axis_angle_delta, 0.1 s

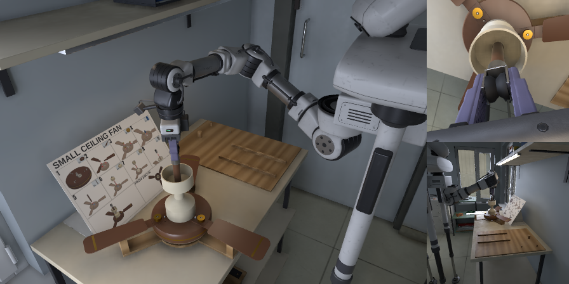R 606 279 1103, 0 0 -100, 58 -82 0, 26. Base. Camera 102 836 1624, 46 -69 -55, -84 -54 -2

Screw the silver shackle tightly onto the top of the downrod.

position: 0.1 0.0 0.1; rotation: 0.01 -0.01 -1.00 29.5; gripper: 0.0
